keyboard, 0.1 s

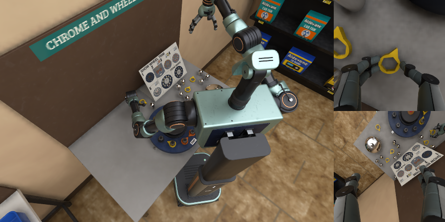R 214 698 958, 0 100 0, -99 0 -13, 126, tips 0 -75 146, 12 74 147, -12 74 147. L -235 1275 722, 0 100 0, -5 0 -100, 43, tips 0 31 145, 12 -28 146, -12 -29 146. Base. Camera 1292, 0 87 50, 100 0 0

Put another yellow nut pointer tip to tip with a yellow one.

L> r6 x16 index 0 1 -1
